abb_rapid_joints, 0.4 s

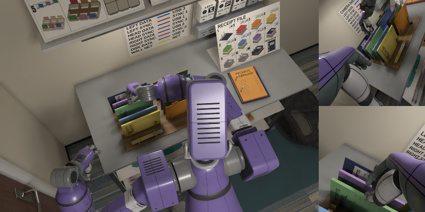R joints 120 1 -92 83 -124 69 -95, 547 187 202, -1 21 -98, 99 16 2, 13, tips 16 33 124, 24 61 126, 6 61 125, -10 41 63. L joints 4 56 83 126 107 -115 -14, 240 420 301, 0 0 -100, -86 51 0, 96, tips 15 12 123, 21 -106 124, 4 -106 125, -13 -107 122. Torso joints 405. Base. Camera -161 211 1432, 45 -11 -89, -30 -95 -4
T_ROB_R: MoveAbsJ [120.2,0.6,-92.2,83.3,-123.7,68.8,-95.0], vmax, fine, tool0;
T_ROB_R: g_MoveTo 12.6;
T_ROB_R: Set_thumb [15.5,33.4,124.2];
T_ROB_R: Set_index [23.8,61.3,125.6];
T_ROB_R: Set_middle [5.7,60.6,125.0];
T_ROB_R: Set_ring [-9.9,41.2,62.8];
T_ROB_L: MoveAbsJ [3.8,55.6,83.0,126.0,106.6,-114.7,-14.4], vmax, fine, tool0;
T_ROB_L: g_MoveTo 96.0;
T_ROB_L: Set_thumb [15.1,12.0,123.1];
T_ROB_L: Set_index [21.1,-105.7,124.2];
T_ROB_L: Set_middle [4.0,-106.2,125.3];
T_ROB_L: Set_ring [-12.5,-106.9,121.5];
Set_torso [405.0];
Set_base [0.0,0.0,0.0];

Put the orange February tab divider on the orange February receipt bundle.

T_ROB_R: MoveAbsJ [122.8,0.6,-92.9,97.3,-125.0,79.0,-83.7], vmax, fine, tool0;
T_ROB_R: g_MoveTo 13.2;
T_ROB_R: Set_thumb [15.9,33.6,124.2];
T_ROB_R: Set_index [23.8,61.5,125.6];
T_ROB_R: Set_middle [6.4,61.1,124.9];
T_ROB_R: Set_ring [-9.9,40.6,65.9];
Set_base [0.0,0.1,0.0];
